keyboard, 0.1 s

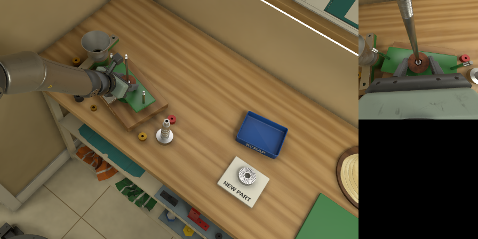R -79 960 673, 43 71 56, 79 0 -61, 55. Base. Camera 1052, 8 87 49, 100 -10 0

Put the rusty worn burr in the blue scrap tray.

> r6 x10
